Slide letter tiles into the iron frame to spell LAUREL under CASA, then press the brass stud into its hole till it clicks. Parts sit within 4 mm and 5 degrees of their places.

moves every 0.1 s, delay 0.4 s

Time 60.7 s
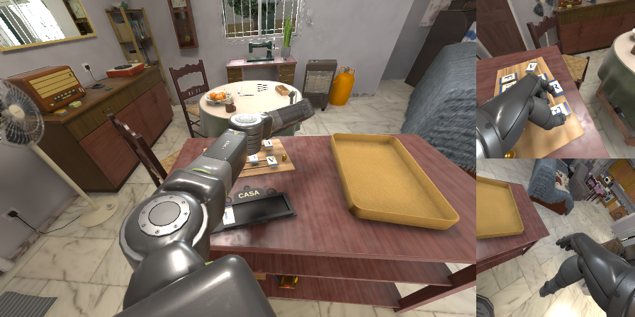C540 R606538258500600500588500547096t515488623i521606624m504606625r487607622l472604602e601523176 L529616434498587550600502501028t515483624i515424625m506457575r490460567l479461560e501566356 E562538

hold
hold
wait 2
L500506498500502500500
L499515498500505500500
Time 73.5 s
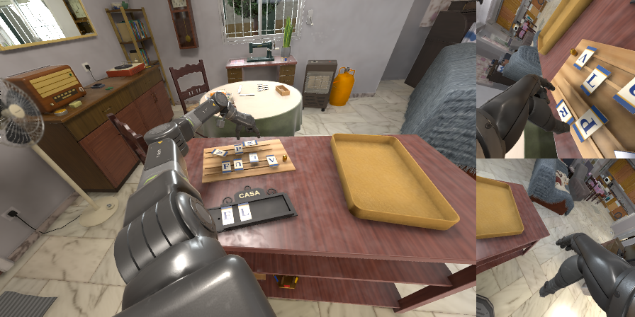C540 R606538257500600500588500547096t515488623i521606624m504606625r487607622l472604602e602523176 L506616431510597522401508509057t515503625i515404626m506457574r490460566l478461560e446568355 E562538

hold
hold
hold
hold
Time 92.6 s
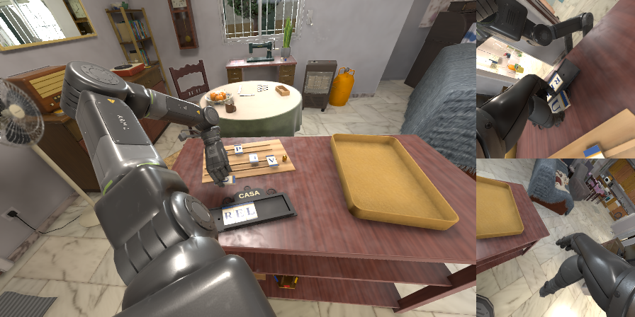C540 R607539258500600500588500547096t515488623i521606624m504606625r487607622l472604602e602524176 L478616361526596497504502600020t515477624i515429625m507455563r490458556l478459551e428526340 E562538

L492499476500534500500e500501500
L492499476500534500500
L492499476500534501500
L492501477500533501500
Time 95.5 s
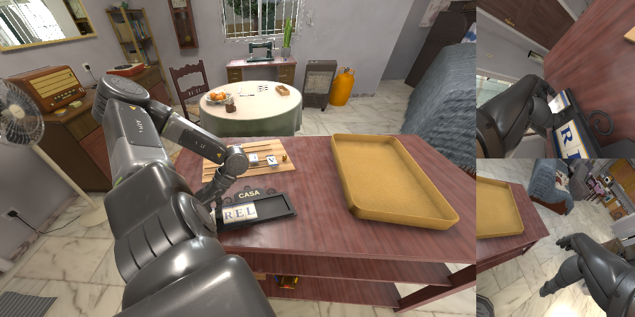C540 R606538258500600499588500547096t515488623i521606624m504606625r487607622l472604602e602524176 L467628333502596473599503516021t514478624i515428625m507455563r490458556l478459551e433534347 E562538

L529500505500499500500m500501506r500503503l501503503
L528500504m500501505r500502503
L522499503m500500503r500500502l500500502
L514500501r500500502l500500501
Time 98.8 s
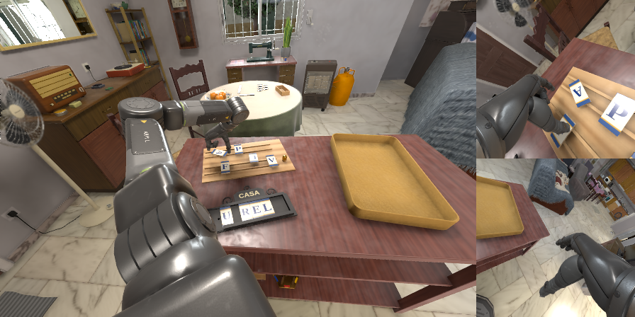C540 R606538258500600500588500547096t515488623i521606624m504606625r487607622l472604602e602524176 L470615410499600496594500467057t515502624i515405625m506456574r490460566l478461559e438549352 E562538

L500499499
hold
L501500499
L501507500
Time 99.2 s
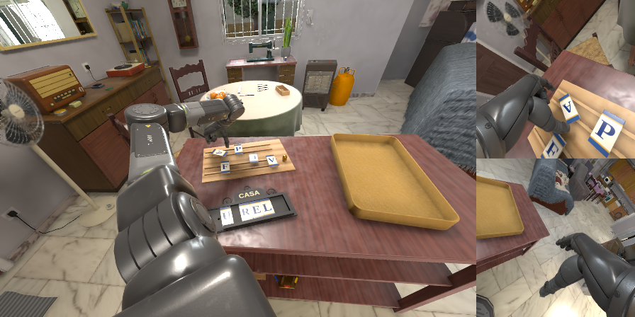C540 R606538258500600500588500547096t515488623i521606624m504606625r487607622l472604602e602524176 L469616420499600500592500460057t515502624i515405625m506456574r490460566l478461559e439552353 E562538

L501516500500500499500
L501525499
L500528499
L500521499
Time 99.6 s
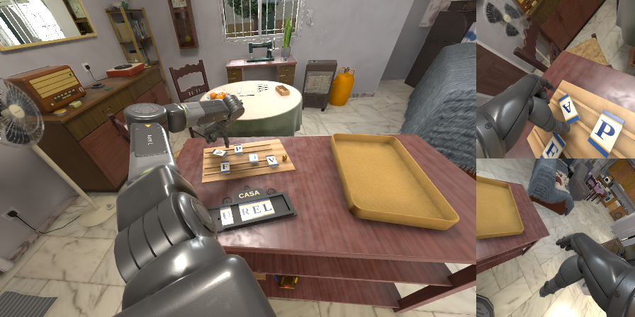C540 R606538258500600500588500547096t515488623i521606624m504606625r487607622l472604602e602524176 L469616420499600500591501459057t515502624i515405625m506456574r490460566l478461559e439552353 E562538

L500510499
hold
hold
hold
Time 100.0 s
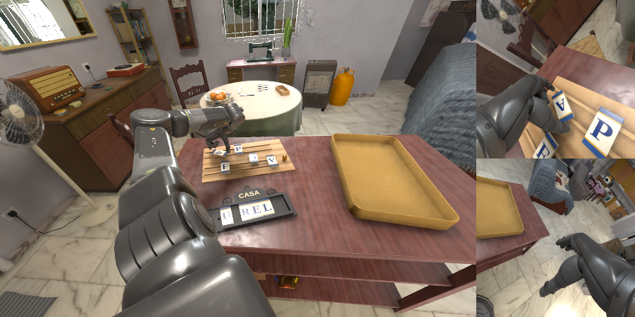C540 R606538258500600500588500547096t515488623i521606624m504606625r487607622l472604602e602524176 L469626420500600500591500459057t515502624i515405625m506456574r490460566l478461559e440556354 E562538

hold
L500501499t500495500i501505500
hold
Lt500495500i501506500
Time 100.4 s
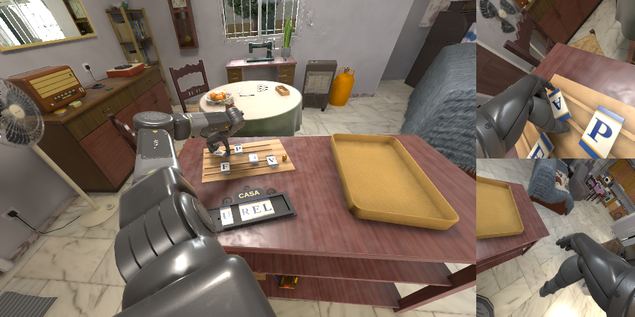C540 R606538258500600500588500547096t515488623i521606624m504606625r487607622l472604602e602524176 L469628421500600501591500459057t515502624i515404625m506456574r490460566l478461559e441558354 E562538

Lt499495500i500507501
Lt500495500i500508501
Lt500495500
Lt501500500i500502500
Lt500496500i500507501m500500499
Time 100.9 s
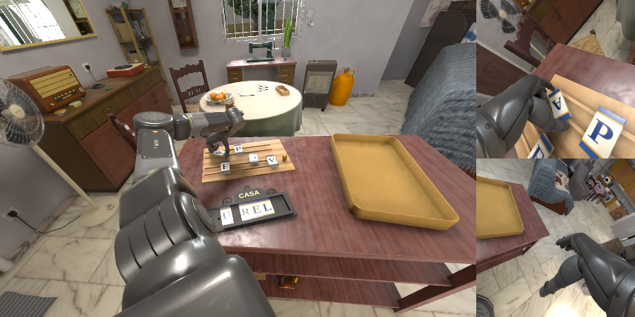C540 R606538258500600500588500547096t515488623i521606624m504606625r487607622l472604602e602524176 L469628421499600501591501460051t515497624i515405625m506456574r490460566l478461559e441558354 E562538

Lt500491500i501512501m500500497r500500497l501499498
Lt500488500i501515501
Lt500490500i501515501m500500497r500500497l501499497
Lt501490500i501516501m500500497r500500497
Lm500500497r500500497l500500498
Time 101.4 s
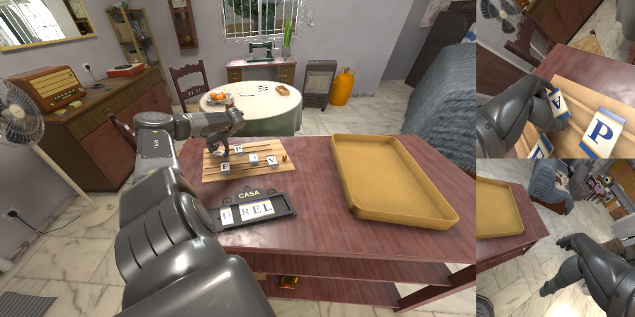C540 R606538258500600500588500547096t515488623i521606624m504606625r487607622l472604602e602524176 L469628421499600501591501460048t515494624i515406625m506456574r490460566l478461559e441558354 E562538

Lm500500497r500500497l500500498
Lt500490500m500500497r500500497l500500498
hold
L501498499m500500497r500499498l500499498
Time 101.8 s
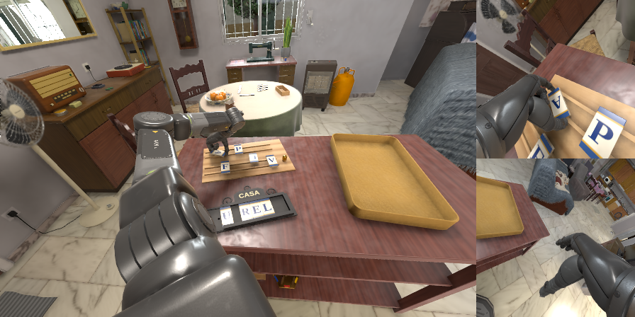C540 R606538258500600500588500547096t515488623i521606624m504606625r487607622l472604602e602524176 L469628421499600501591501460046t515492624i515407625m507456569r490460562l479460556e441558354 E562538

L501492498
L501481496500498499500
L501469491500494500500t501488499m500499498r499499499l500499499
L501468480500487500500
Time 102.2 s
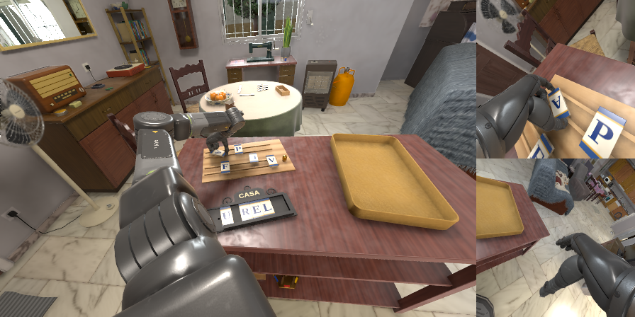C540 R606538258500600500588500547096t515488623i521606624m504606625r487607622l472604602e602524176 L469628421499600501591501460046t515492625i515407625m507456566r490460559l479460553e441558354 E562538

L500478466500478500500
L500488456500470500500r500499499
L500495451500466500500e495494497
L500498448499464500500
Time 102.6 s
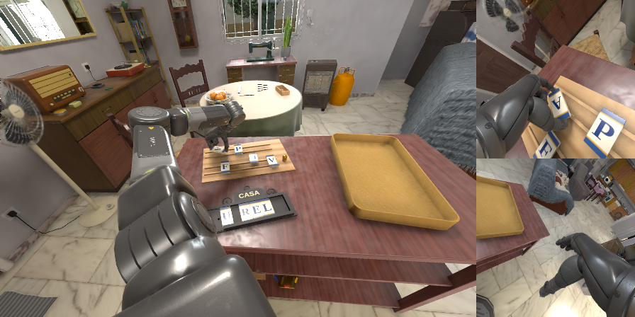C540 R606538257500600499588500547096t515488623i521606624m504606625r487607622l472604602e602524176 L469620418500600500594500465047t515494624i515409625m507456563r490459557l478459552e440554353 E562538

L499499448499464500500
L499499447499463500500
L500498447499463500500
L500499447499463500500
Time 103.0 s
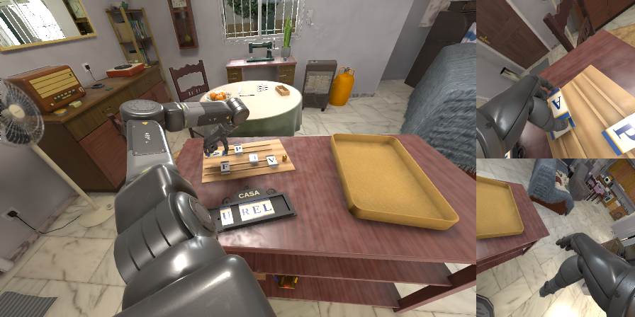C540 R607539258500600500588501547096t515488623i521606624m504606625r487607622l472604602e602524176 L469616401500600501600500506047t515494624i515409625m507455563r490458556l478458551e438550352 E562538

L500499447499463500500
L500499447499463500500
L500499447499463499500
L500499447499462499500
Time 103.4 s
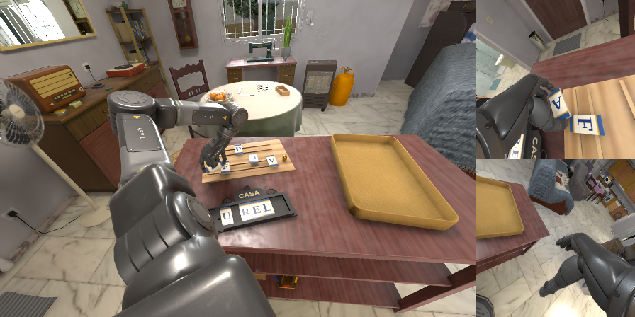C540 R607539258500600499588501547096t515488623i521606624m504606625r487607622l472604602e602524176 L469616380499600501584500554047t515494624i515409625m507455563r490458556l478458551e435543350 E562538

L501498447499462499500
L501500448499464500500
L500502449500464500500e485477472
L500508456500469500500
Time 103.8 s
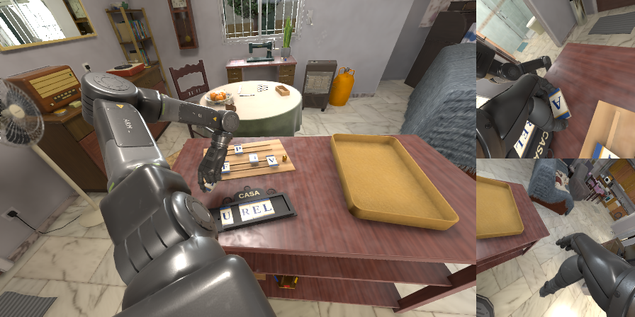C540 R607539258500600499588501547096t515488623i521606624m504606625r487607622l472604602e602524176 L469616359499600501547500588047t515494624i515409625m507455563r490458556l478458551e430532344 E562538

L501515468500478499500
L501518481499487499500
L501516492
L501510498500498500500
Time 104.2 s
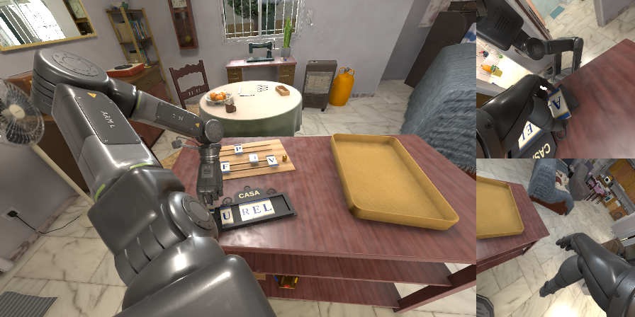C540 R606538258500600500588501547096t515488623i521606624m504606625r487607622l472604602e602524176 L468617338499600500498500600047t515494624i515409625m507455563r490458556l478458551e424520334 E562538

hold
L500500499
L500499499
hold
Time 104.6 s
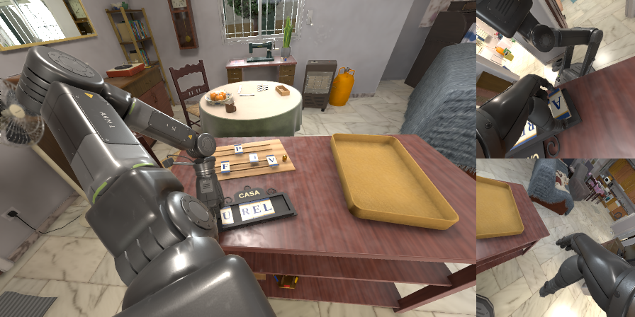C540 R606538258500600500588500547096t515488623i521606624m504606625r487607622l472604602e602524177 L469624332500600499482501598047t515494624i515409625m507455563r490458556l478458551e423519332 E562538

L500500500499500499500
L500502501498500499500
L500504502498500499500
L501506501498500499500
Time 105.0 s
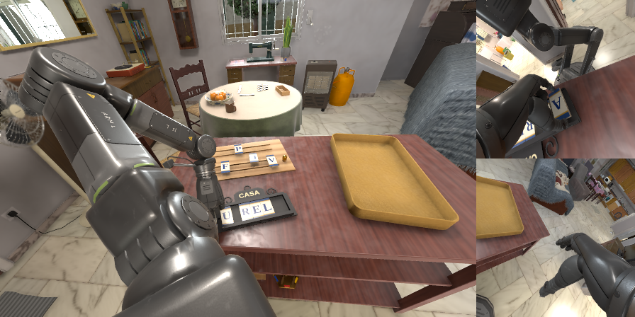C540 R606538258500600500588500547096t515488623i521606624m504606625r487607622l472604602e602524177 L468624331499600500482500598047t515494624i515409625m507455563r490458556l478458551e423520332 E562538

L501506500
L501503500
hold
hold
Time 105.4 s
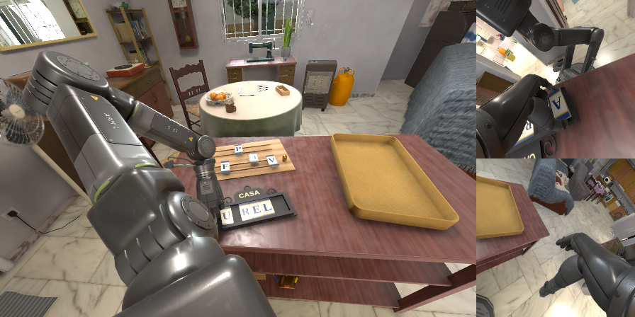C540 R606538258500600500588500547096t515488623i521606624m504606625r487607622l472604602e602524177 L468626332501600497481503598047t515494624i515409625m507455563r490458556l478458551e423521333 E562538

L500499499
hold
hold
Lt500494500i500506500
L500498499t500499500i500501500
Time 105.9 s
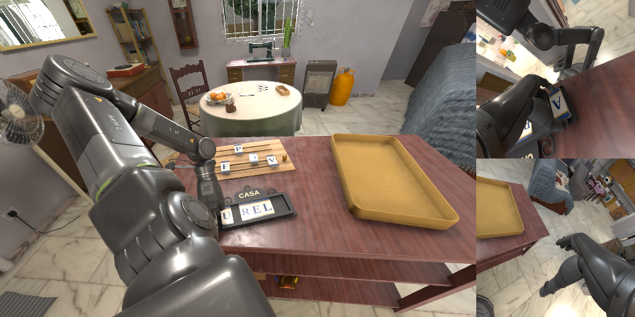C540 R606538258500600500588500547096t515488623i521606624m504606625r487607622l472604602e602524176 L468627332501600497482504598047t515494624i515409625m507455563r490458556l478458551e423523335 E562538

L498496499t500501500i500499500
L495494498t500502500i500499500
L489495496t500502500i500498500
L484497494501500500500t500503500i500497500
L485499495502500500500t500507500i500496500m500501504r500500503l501502502
L488499496t500506500i500499500m500501506r500501504l501502503
L494499498m500500506r500503504l500502506
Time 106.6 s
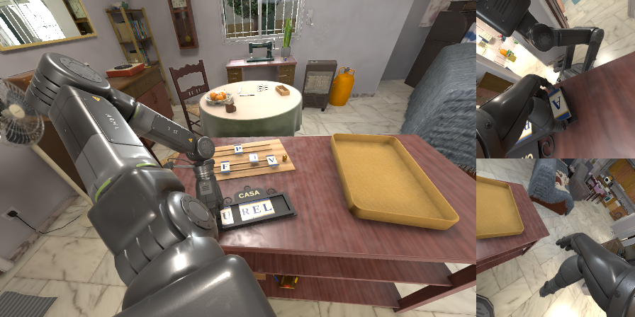C540 R606538258500600500588500547096t515488623i521606624m504606625r487607622l472604602e602524176 L467626332501600497482503598050t515496624i515407625m507455563r490458556l478458551e423522333 E562538

Lm500500506r500501505
Lm500500505r500500504
Lm500500504r500499503l501500502
Lr500500502l501500502
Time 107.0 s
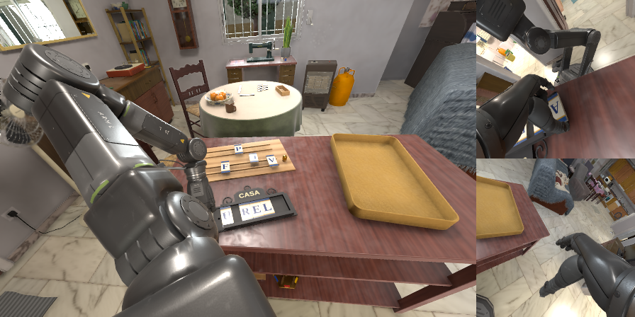C540 R606538258500600500588500547096t515488623i521606624m504606625r487607622l472604602e602524177 L461626330501600498482502598057t515502624i515403625m507456566r490458559l479460553e422518330 E562538

Lr500500502
L500499499t500493500i500506500
L499499499t500488500i500512500
L498499499t500487500i500512500
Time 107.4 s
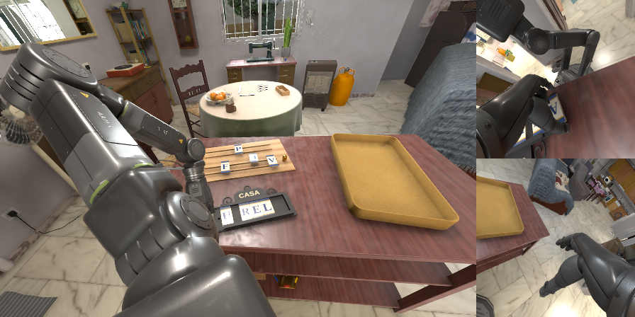C540 R606538258500600500588500547096t515488623i521606624m504606625r487607622l472604602e602524177 L461626330501600498482502598058t515503624i515404625m507456573r490459564l479461558e421518329 E562538

L497499499t500488500i500512500
L497500499t500489500i500512500
Lt500490500i500510500
L500500499t500493500i500505500
L501501499t500498500i500503500
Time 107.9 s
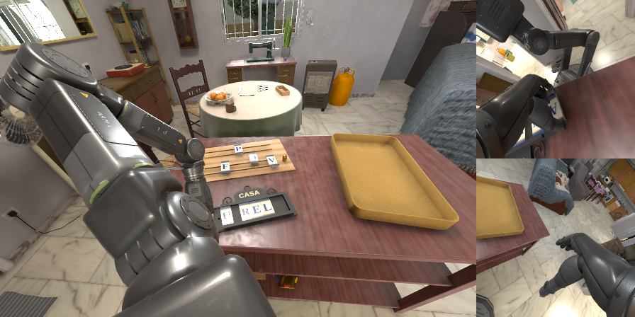C540 R606538258500600500588500547096t515488623i521606624m504606625r487607622l472604602e602524177 L460626330501600498482502598042t515492624i515415625m507456574r490460566l479461559e421518329 E562538

L501502499t500498500
L503501500i500505499
L508500501t500499500i500501500
L515500502i500499500
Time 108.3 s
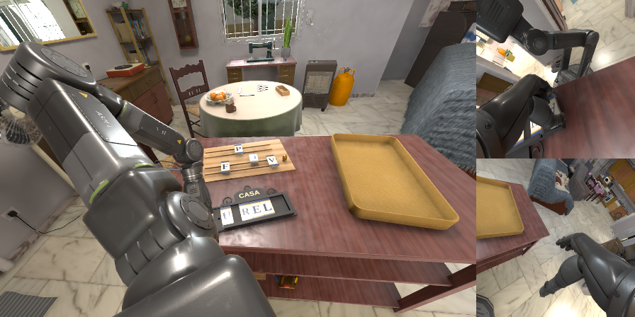C540 R606538258500600500588500547096t515488623i521606624m504606625r487607622l472604602e602524177 L459626330501600498482502598023t515480624i515427625m507456574r490460566l479461559e421518329 E562538

L521500503e502510510
L524500504e503512511
L526499505e506513513
L526500504e507513513
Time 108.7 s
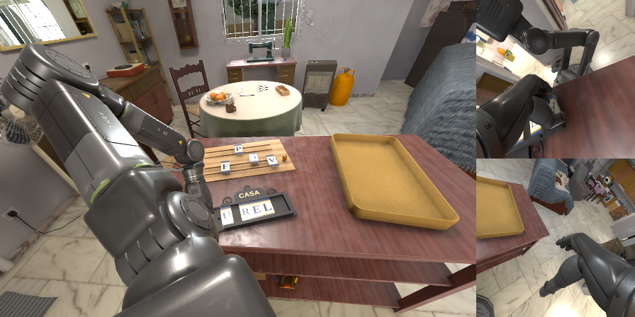C540 R606538258500600500588500547096t515488623i521606624m504606625r487607622l472604602e602524177 L460627330501600498482502598020t515478624i515430625m507456574r490460566l479461559e422518330 E562538

L523499504
L516500502
L509499501
L504499500
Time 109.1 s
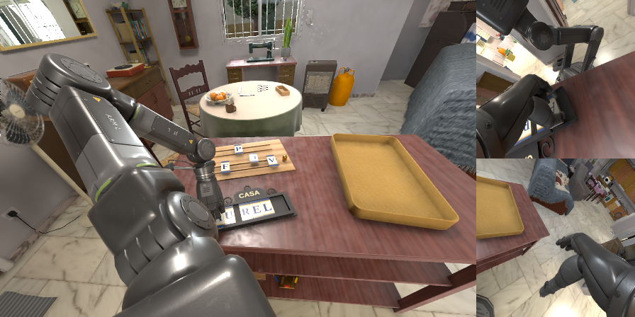C540 R606538258500600500588500547096t515488623i521606624m504606625r487607622l472604602e602524177 L469628332501600498482502598021t515478624i515428625m507456574r490460566l479461559e423523335 E562538

hold
hold
L500493499t500503500i500497500
L500486500t500505500i500495500
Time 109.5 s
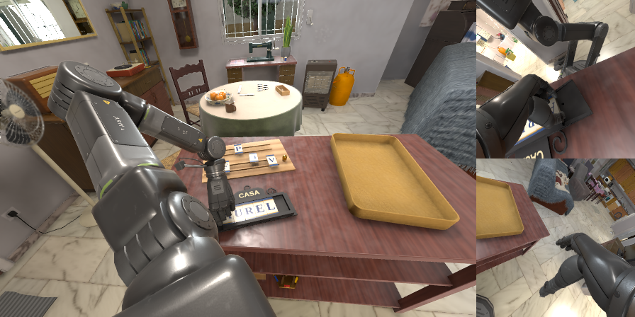C540 R606538258500600500588500547096t515488623i521606624m504606625r487607622l472604602e602524176 L476628333501600498482502598021t515478624i515428625m507456574r490460566l479461560e425526338 E562538

L501476505500497500500
L504471513500492500500
L511475529501484499500
L519484543501476498500
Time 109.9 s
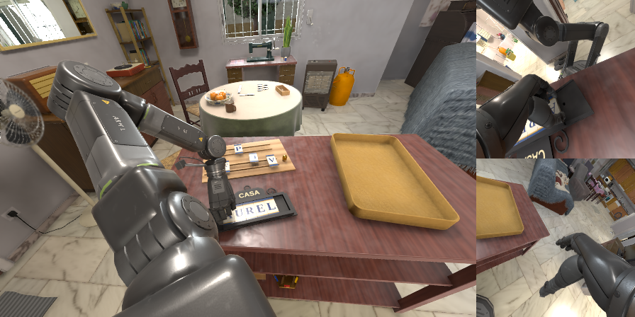C540 R606538258500600500588500547096t515488623i521606624m504606625r487607622l472604602e602524176 L476626333501600498482502598023t515480624i515427625m507456574r490460566l479461560e425526338 E562538

L524493553500470498500
L526498557501468498500e502517512
L527499558502467498500
L527499556502467497500
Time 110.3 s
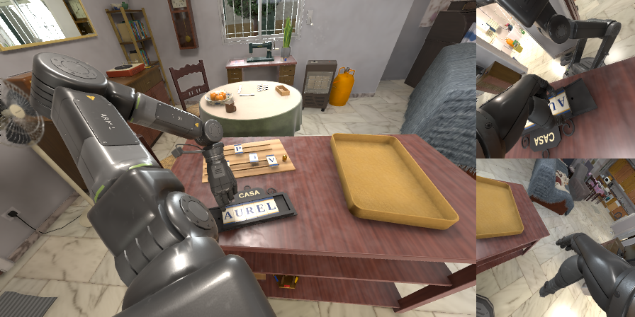C540 R606538258500600500588500547096t515488623i521606624m504606625r487607622l472604602e602524177 L479616342502600499466501594028t515483624i515423625m507456574r490460566l479461560e423522334 E562538

L527499557502466498500
L527499557503467498500
L527500557504467499500
L527500557504467499500
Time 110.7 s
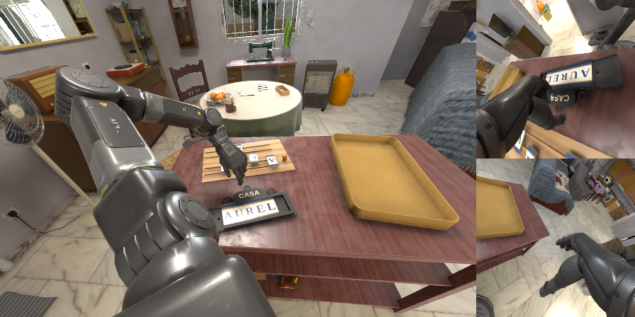C540 R606538258500600500588500547096t515488623i521606624m504606625r487607622l472604602e602524176 L490615365505600502428502570028t515483624i515423625m507456574r490460566l479461560e425528338 E562538

L525499552503470499500
L522499545503474499500
L516501531503482499500
L508502515502490500500
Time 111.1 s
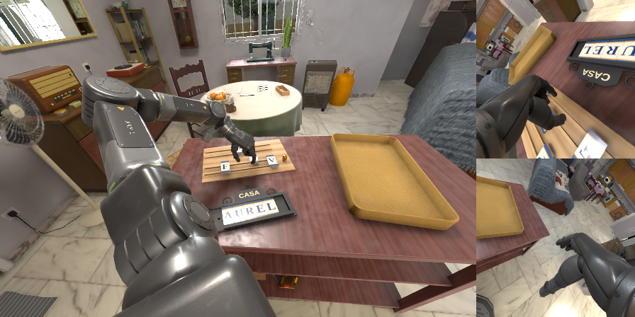C540 R606538258500600500588500547096t515488623i521606624m504606625r487607622l472604602e602524176 L501616389505600507405503530028t515483624i515423625m507456574r490460566l479461560e429534344 E562538

L503501505
L501499501501499500500
hold
hold
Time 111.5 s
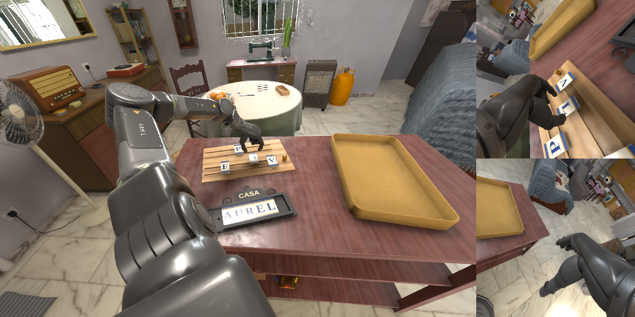C540 R606538258500600500588500547096t515488623i521606624m504606625r487607622l472604602e602524176 L509616405503599511400504498028t515483624i515423625m507456574r490460566l479461560e435539349 E562538

L500508498501500500500
L500516499
L500526499
L501528499
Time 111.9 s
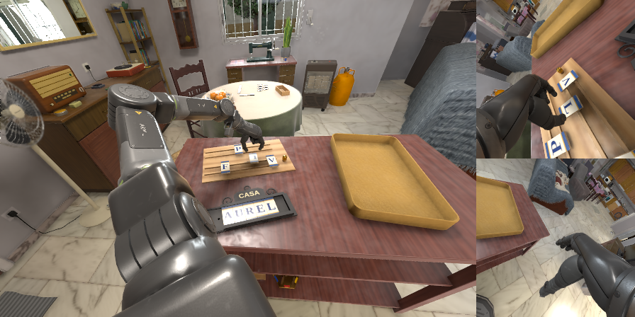C540 R606538258500600500588500547096t515488623i521606624m504606625r487607622l472604602e602524176 L509616406503599512400503496028t515483624i515423625m507456574r490460566l479461560e436540350 E562538

L500522498
L500510499
L500502499
hold
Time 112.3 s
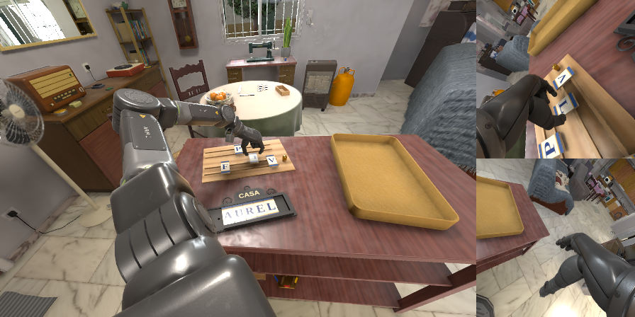C540 R606538258500600500588500547096t515488623i521606624m504606625r487607622l472604602e602524176 L509624406503599512400503496028t515483624i515423625m507456574r490460566l479461560e436543351 E562538

hold
hold
Lt500494500i500505500
L500499499
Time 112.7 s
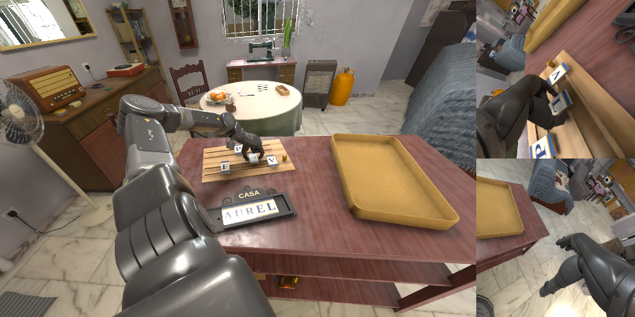C540 R606538258500600500588500547096t515488623i521606624m504606625r487607622l472604602e602524176 L509629406503599512400503496028t515483624i515423625m507456574r490460566l479461560e437546352 E562538

Lt500494500i500504500
Lt500496500i500504500
Lt500499500i500501500
Lt501495499i501506499m500500499r500500499l500500499
Lt501491498i501510498m500500497r500500497l500500497
Lt501489498i501511498l501500497
Lt501488498i501511498m500500497r500500497
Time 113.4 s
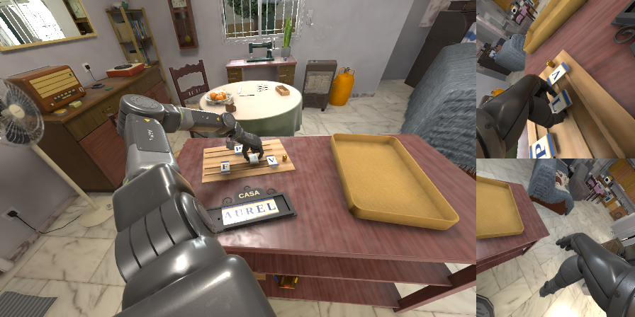C540 R606538258500600500588500547096t515488623i521606624m504606625r487607622l472604602e602524176 L509629406503599512400503496021t515478625i515428625m507456574r490460566l479461559e437547352 E562538

Li501511498m500500497r500500497l501499497
Lm500500497
Lm500500497r500500497l500500498
Lm500500497r500499497l500500498
hold
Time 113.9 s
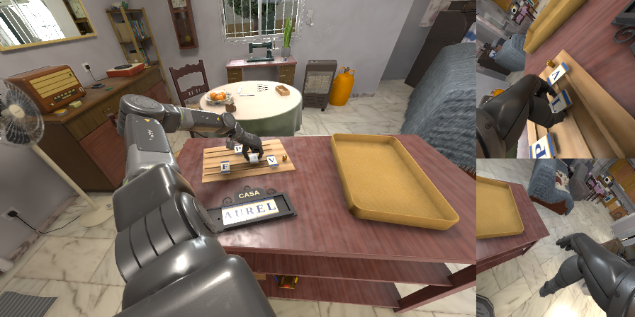C540 R606538258500600500588500547096t515488623i521606624m504606625r487607622l472604602e602524176 L509629406503599512400503496019t515477624i515429625m507456570r490460562l479461556e437547352 E562538

L500495499m500500497r500499498l500499498
L500489499
L500479498501502500500m500499498r499499498
L498469494501506500500e493487494
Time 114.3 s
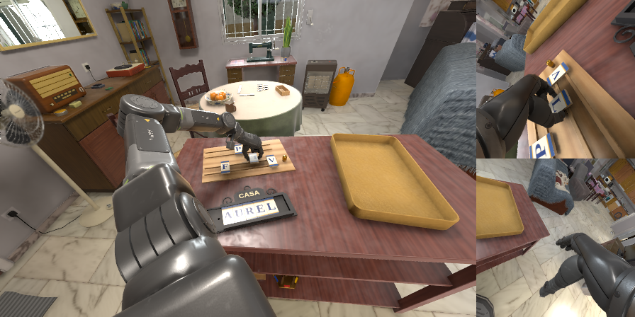C540 R606538258500600500588500547096t515488623i521606624m504606625r487607622l472604602e602524176 L509629406503599512400503496019t515477624i515429625m507456566r490459559l479460553e437547352 E562538

L493468487501514500500m500499499r499499499l500499499
L487476478501523500500
L484487472501531500500
L482494470501535499500
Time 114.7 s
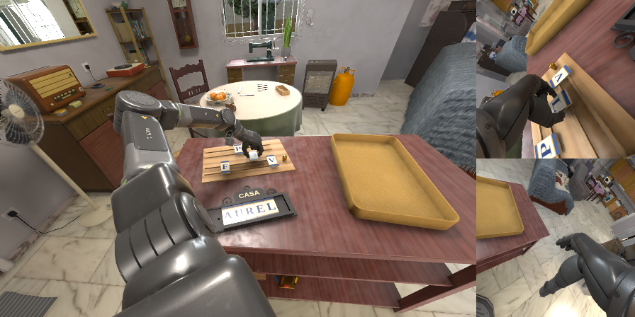C540 R606538258500600499588501547096t515488623i521606624m504606625r487607622l472604602e602524176 L509624406503599513400503498020t515477624i515429625m507455563r490458557l479459552e437544351 E562538

L482498468501537499500
L482499468501537499500
L482499468501537500500
L481500468501536500500
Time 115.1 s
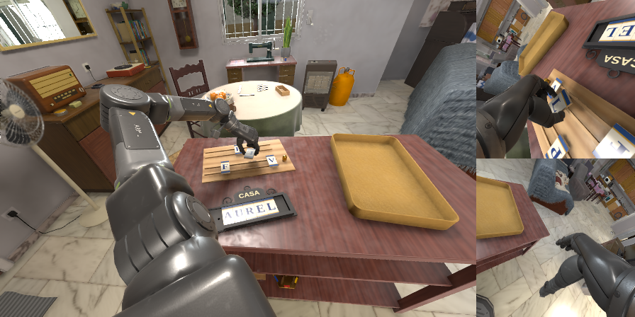C540 R606538258500600500588500547096t515488623i521606624m504606625r487607622l472604602e602524176 L504615397508599513405503532020t515477624i515429625m507455563r489458556l478458551e433539348 E562538

L481500468501537499500
L482499468500537499500
L482499469500537499500
L482500468500537499500
